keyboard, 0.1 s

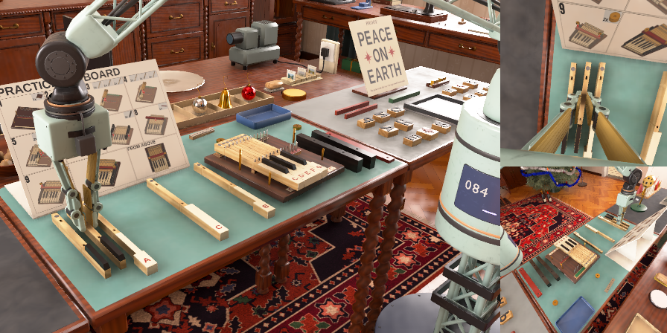R -328 586 891, 0 100 0, 75 0 66, 12. Base. Camera 624, 2 45 89, 100 -3 0

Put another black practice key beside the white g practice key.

> x12
